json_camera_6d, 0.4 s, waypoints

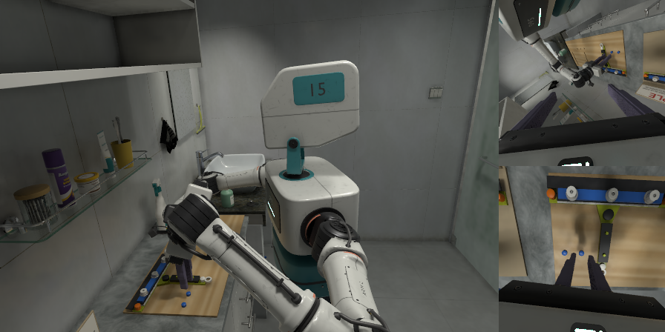R -215 395 1037, 7 94 33, 24 -34 91, 30. L -146 130 698, -24 19 95, -27 93 -26, 128. Base. Camera 765, -7 -94 -33
{"right": {"position": [-0.215, 0.395, 1.037], "rotation": [-0.969, -0.017, 0.245, 0.236, -0.338, 0.911], "gripper": 0.030}, "left": {"position": [-0.146, 0.130, 0.698], "rotation": [0.932, 0.317, 0.175, -0.267, 0.928, -0.258], "gripper": 0.128}, "base": [0.000, 0.000, 0.000]}

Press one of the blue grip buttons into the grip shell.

{"right": {"position": [-0.214, 0.402, 1.039], "rotation": [-0.970, -0.018, 0.244, 0.236, -0.337, 0.911], "gripper": 0.030}, "left": {"position": [-0.146, 0.130, 0.699], "rotation": [0.933, 0.314, 0.174, -0.265, 0.929, -0.258], "gripper": 0.128}, "base": [0.000, 0.000, 0.000]}
